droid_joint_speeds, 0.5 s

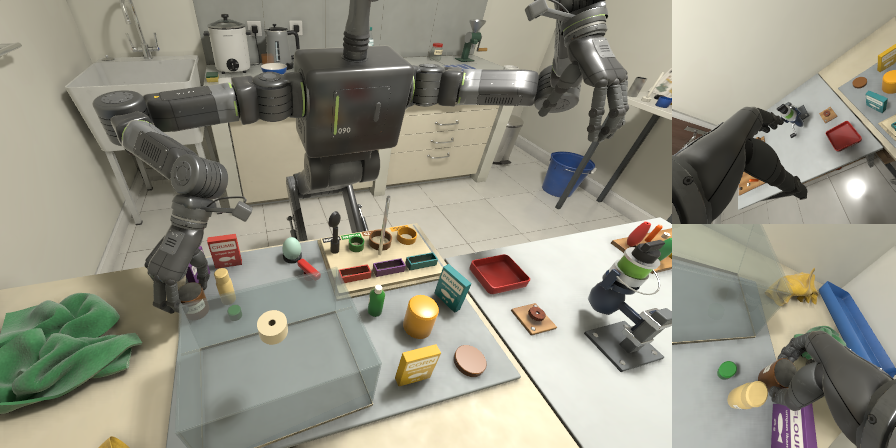R joints 92 85 -89 118 -129 79 -99, 449 -460 60, 1 0 -100, 73 -68 1, 40, tips 15 19 124, 24 73 125, 6 74 125, -9 40 64, -21 39 57. L joints 103 54 -47 109 77 -111 46, 465 273 327, 0 0 -100, -100 0 0, 96, tips 15 12 123, 21 -106 124, 4 -106 125, -13 -107 122, -28 -104 102. Torso joints 205. Base. Camera 886 -328 550, -73 25 -64, 31 95 2

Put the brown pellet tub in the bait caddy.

[0.23, -0.13, 0.26, -0.03, 0.24, 0.50, -0.04, 0.74, 0.000, 0.000, 0.000, 0.000, -0.005, 0.000, 0.000, -0.005, -0.001, -0.001, 0.000, -0.008, 0.001, 0.001, -0.005, 0.00, 0.00, 0.00, 0.00, 0.00, 0.00, 0.00, 0.00, 0.000, 0.000, 0.000, 0.000, 0.000, 0.000, 0.000, 0.000, 0.000, 0.000, 0.000, 0.000, 0.000, 0.000, 0.000, 0.000, 0.000, 0.000, 0.000]
